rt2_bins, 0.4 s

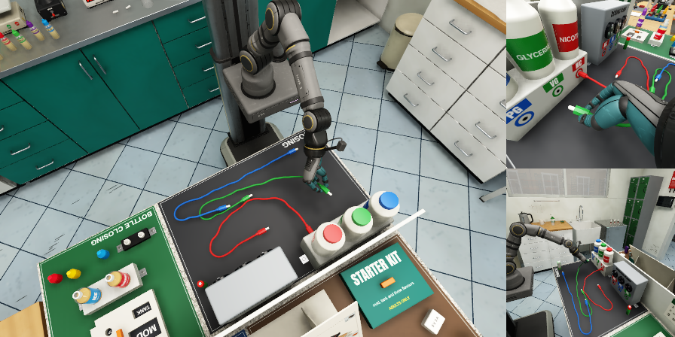R 611 -38 90, 50 35 -79, 27 -93 -25, 4, tips 14 28 105, 13 50 106, 5 38 53. Base. Camera 840 -330 899, -43 14 -89, 43 90 -6

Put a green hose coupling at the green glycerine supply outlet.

0 160 122 104 131 133 100 255 128 132 126 129 124 126 128 128 128 128 128 128
